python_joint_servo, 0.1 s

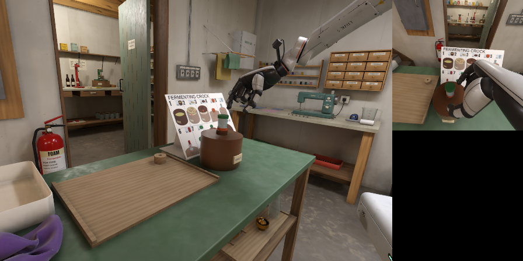R joints 45 3 114 43 46 -49, 569 -268 241, 30 42 -85, 82 -57 1, 45, tips 22 20 176, 21 111 177, 9 63 103, -14 59 90, -31 56 83. Torso joints 461. Camera 418 526 341, 36 -90 -25, -92 -38 5
arm.servo_j([0.794, 0.056, 1.981, 0.743, 0.808, -0.848])
arm.gripper.move(0.045)
arm.move_thumb(0.022, 0.020, 0.176)
arm.move_index(0.021, 0.111, 0.177)
arm.move_middle(0.009, 0.063, 0.103)
arm.move_ring(-0.014, 0.059, 0.090)
arm.move_little(-0.031, 0.056, 0.083)
torso.move(0.461)

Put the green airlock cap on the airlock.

arm.servo_j([0.872, 0.002, 2.006, 0.692, 0.906, -0.899])
arm.gripper.move(0.046)
arm.move_index(0.021, 0.112, 0.177)
arm.move_middle(0.009, 0.062, 0.104)
arm.move_ring(-0.014, 0.058, 0.092)
arm.move_little(-0.030, 0.056, 0.084)
